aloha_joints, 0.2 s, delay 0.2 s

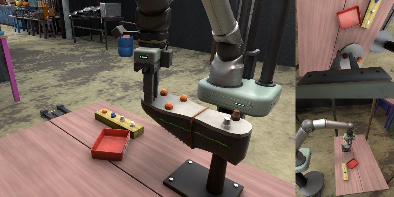R joints 8 38 21 73 -13 71 -98, 647 49 215, 0 0 -100, -93 -36 -1, 27. Torso joints 450. Base. Camera 1050 372 430, -71 -59 -40, -64 77 2
[0.141, 0.662, 0.366, 1.277, -0.233, 1.239, -1.708, 0.24, 0.450, 0.000, 0.000, 0.000]

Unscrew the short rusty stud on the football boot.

[0.031, 0.642, 0.178, 1.278, -0.106, 1.226, -0.894, 0.24, 0.450, 0.000, 0.000, 0.000]
